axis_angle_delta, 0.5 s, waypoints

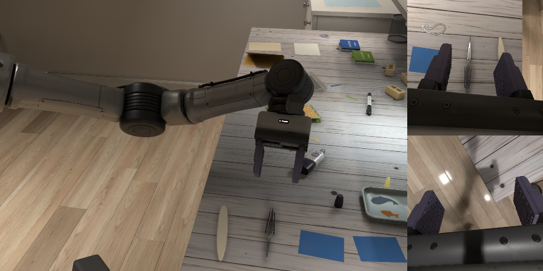R 574 -45 183, 8 59 -81, 99 -10 2, 94. L 627 399 148, 15 -75 -65, -98 -19 0, 57. Base. Camera 786 -186 603, -39 75 -54, 89 45 -1

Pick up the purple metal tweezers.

right position: 0.0 0.0 0.0
left position: 0.0 -0.4 -3.6; rotation: -0.20 0.11 0.97 1.5; gripper: 4.0
base: 0.0 0.0 0.0
